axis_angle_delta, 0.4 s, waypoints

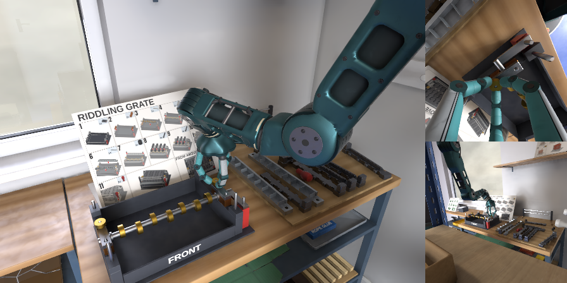R 427 204 108, 0 0 -100, -67 74 0, 18, tips 0 -18 152, 14 8 151, -15 9 152. Base. Camera -205 324 562, 87 -15 -46, -18 -98 -1

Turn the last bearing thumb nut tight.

position: 0.1 -0.1 0.1; rotation: 0.00 0.00 -1.00 38.4; gripper: 1.9; thumb: 0.0 -0.1 0.0; index: 0.1 0.0 0.0; middle: -0.1 0.0 0.0
base: 0.0 0.0 0.0
